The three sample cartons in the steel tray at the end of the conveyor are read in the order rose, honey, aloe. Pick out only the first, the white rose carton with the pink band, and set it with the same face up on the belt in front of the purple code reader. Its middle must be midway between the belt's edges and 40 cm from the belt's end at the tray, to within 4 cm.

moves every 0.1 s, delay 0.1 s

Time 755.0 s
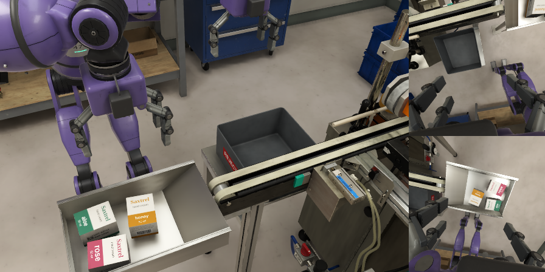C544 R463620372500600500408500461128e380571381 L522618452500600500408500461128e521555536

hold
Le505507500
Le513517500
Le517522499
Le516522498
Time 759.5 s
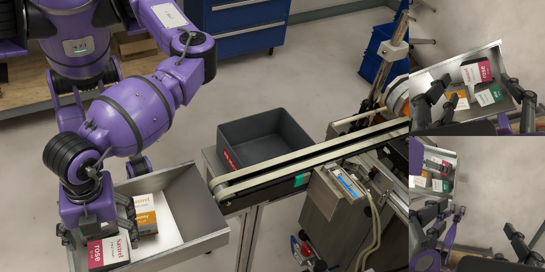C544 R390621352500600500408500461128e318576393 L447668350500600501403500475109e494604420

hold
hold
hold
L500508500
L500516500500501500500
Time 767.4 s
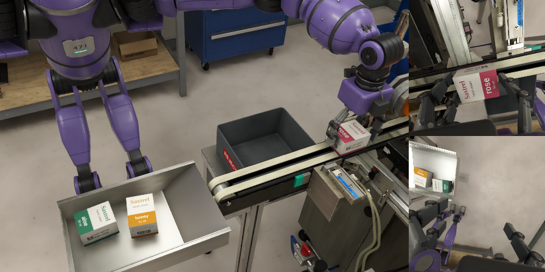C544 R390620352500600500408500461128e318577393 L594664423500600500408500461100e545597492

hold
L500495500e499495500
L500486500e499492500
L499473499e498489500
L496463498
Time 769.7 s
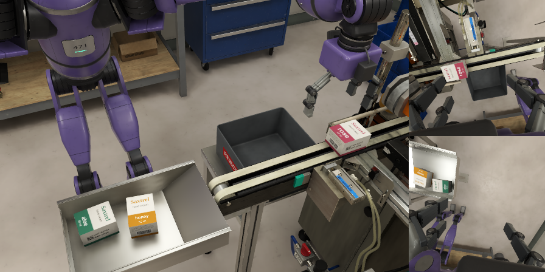C544 R390620352500600500408500461128e318576393 L574634415500600500408500461128e543587492

done
